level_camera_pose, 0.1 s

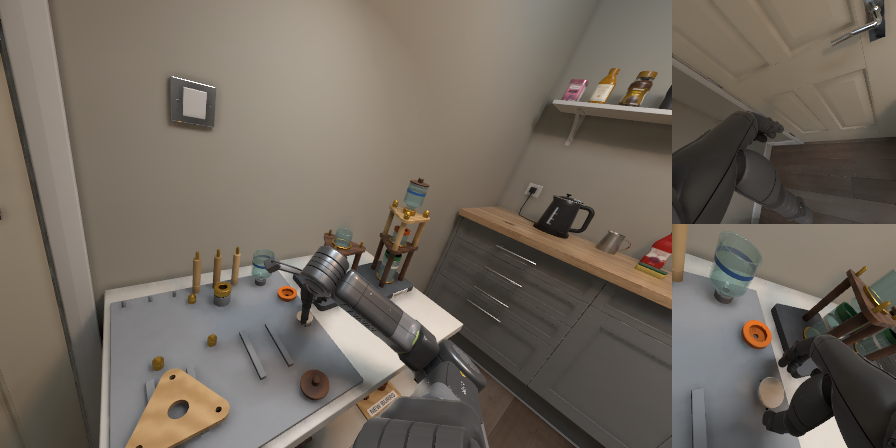R 31 448 511, 0 100 3, 5 -3 100, 59, tips 15 9 125, 24 84 126, 6 84 126, -10 40 66, -22 39 59. L -440 114 1, 0 100 0, 92 0 -38, 96, tips 15 12 123, 21 -106 124, 4 -106 125, -13 -107 122, -28 -104 102. Base. Head -68 17. Camera 497, 9 37 92, 97 -23 0
R508612378500600503505497600059t500500500i500500500m500500500r500500500l500500500 L390529250500600500592500462096t500500500i500500500m500500500r500500500l500500500 B500500500 E500500

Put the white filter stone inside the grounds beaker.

R508616378500600503505497600057t500502500i500499500m500498500r501500500 E501500
